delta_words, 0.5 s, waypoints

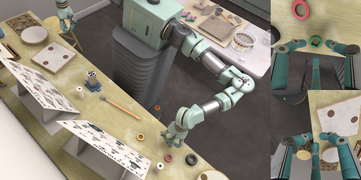R -327 795 949, 0 100 0, -98 0 -22, 20, tips 0 -18 146, 16 9 147, -16 9 147. L 284 936 345, 1 100 0, -100 1 6, 52, tips 0 34 147, 30 -17 147, -30 -17 147. Base. Camera 989, 8 83 56, 99 -10 0

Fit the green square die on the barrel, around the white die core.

R right 0 open 1t500500500i500499500m501501500 L right 1 down 36 tipaway 0 close 17t500491500i492505500m508505500 B500500500
